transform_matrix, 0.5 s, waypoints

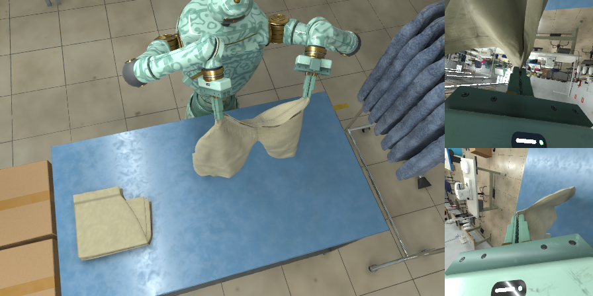R 524 -157 546, 65 -1 -76, -70 -42 -58, 3. L 521 150 547, 77 -37 -53, 43 90 0, 3. Base. Camera 1048 -351 1497, -39 16 -91, 28 96 6
right matrix: 0.309 -0.697 0.647 0.524 -0.909 -0.416 -0.013 -0.157 0.278 -0.584 -0.762 0.546; gripper: 0.003
left matrix: -0.476 0.428 0.768 0.521 0.223 0.904 -0.366 0.150 -0.850 -0.003 -0.526 0.547; gripper: 0.003
base: 0.000 0.000 0.000

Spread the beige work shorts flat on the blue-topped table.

right matrix: 0.311 -0.696 0.647 0.523 -0.909 -0.417 -0.012 -0.157 0.279 -0.584 -0.762 0.546
left matrix: -0.475 0.429 0.768 0.521 0.224 0.903 -0.366 0.150 -0.851 -0.002 -0.526 0.548; gripper: 0.000
